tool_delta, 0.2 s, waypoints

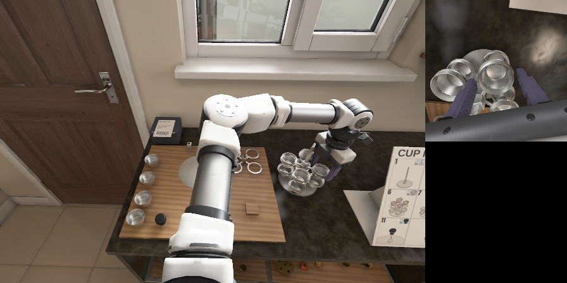R 366 532 436, 0 100 1, 29 1 -96, 64. Base. Head -15 43. Camera 635, 0 68 73, 100 0 0

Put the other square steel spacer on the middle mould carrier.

R501496482500500499500 B500500500 E499500
